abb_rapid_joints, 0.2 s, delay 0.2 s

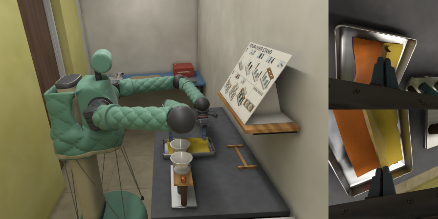R joints 105 41 -109 140 93 -96 99, 478 -163 900, -1 -35 -94, -5 -94 35, 2. L joints 89 20 -91 105 -89 68 -99, 684 -171 900, -2 -35 -94, -4 -94 35, 2. Torso joints 579. Base. Camera 398 -1450 1626, 4 93 -38, 100 -6 -6
T_ROB_R: MoveAbsJ [104.8,41.1,-109.5,139.7,92.6,-95.9,99.3], vmax, fine, tool0;
T_ROB_R: g_MoveTo 2.4;
T_ROB_L: MoveAbsJ [88.7,20.4,-91.4,104.6,-88.9,68.3,-98.9], vmax, fine, tool0;
T_ROB_L: g_MoveTo 2.4;
Set_torso [578.8];
Set_base [0.0,0.0,0.0];

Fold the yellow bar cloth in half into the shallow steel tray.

T_ROB_R: MoveAbsJ [102.5,37.1,-110.1,138.1,91.1,-95.4,102.1], vmax, fine, tool0;
T_ROB_R: g_MoveTo 0.0;
T_ROB_L: MoveAbsJ [87.1,23.0,-91.9,106.0,-90.2,67.0,-100.3], vmax, fine, tool0;
T_ROB_L: g_MoveTo 0.0;
